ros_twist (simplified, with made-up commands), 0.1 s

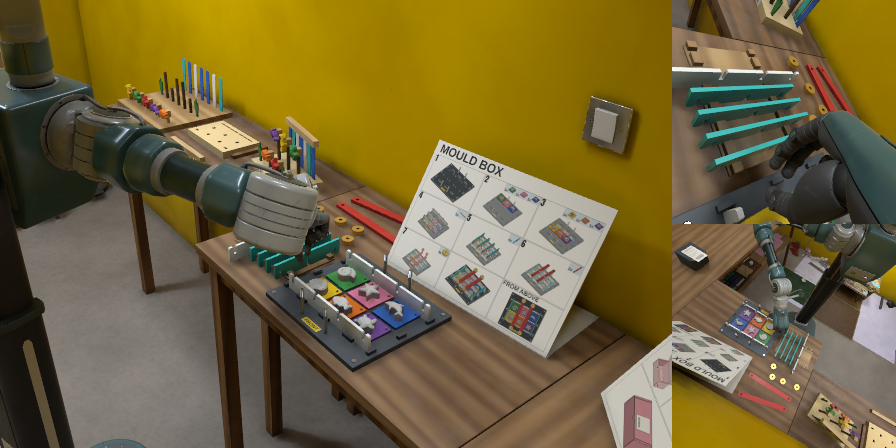R 404 -284 79, 3 -1 -100, 90 43 3, 15, tips 15 32 124, 24 62 126, 7 61 125, -10 40 66, -21 39 60. Base. Camera -521 -1031 833, 71 50 -50, 59 -81 2

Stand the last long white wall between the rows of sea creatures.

twist: {linear: {x: 0.127, y: 0.213, z: -0.009}, angular: {x: -0.04, y: 0.06, z: 1.27}}
gripper: {position: 0.015}
thumb: {thumb_x: 0.000, thumb_y: 0.000, thumb_z: 0.000}
index: {index_x: 0.000, index_y: 0.000, index_z: 0.000}
middle: {middle_x: 0.000, middle_y: 0.000, middle_z: 0.000}
ring: {ring_x: 0.000, ring_y: 0.000, ring_z: 0.000}
little: {little_x: 0.000, little_y: 0.000, little_z: 0.000}
cmd_vel: {linear: {x: 0.000, y: 0.000}, angular: {z: 0.00}}
